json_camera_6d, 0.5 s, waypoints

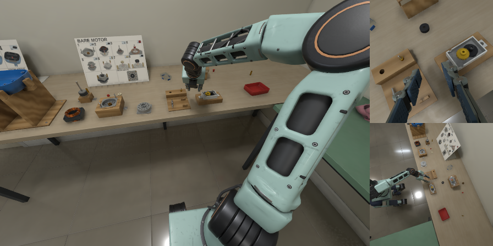R 50 -191 729, 8 11 99, 99 9 -9, 44. Base. Camera 502, 0 -70 -72
{"arm": {"position": [0.050, -0.191, 0.729], "rotation": [0.099, -0.990, 0.105, 0.992, 0.091, -0.086], "gripper": 0.044}, "base": [0.000, 0.000, 0.000]}

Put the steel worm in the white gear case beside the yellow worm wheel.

{"arm": {"position": [-0.053, -0.147, 0.713], "rotation": [-0.066, -0.996, 0.062, 0.996, -0.062, 0.058], "gripper": 0.044}, "base": [0.000, 0.000, 0.000]}
